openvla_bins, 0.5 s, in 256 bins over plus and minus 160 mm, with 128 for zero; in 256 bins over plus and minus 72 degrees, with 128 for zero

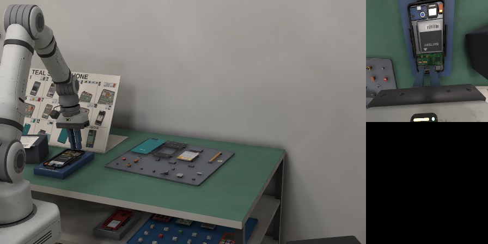R -385 87 1927, 9 96 28, -93 -2 38, 14. Base. Camera 1539, -1 -95 -31

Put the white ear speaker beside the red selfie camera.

127 132 129 128 128 128 28 128 128 128
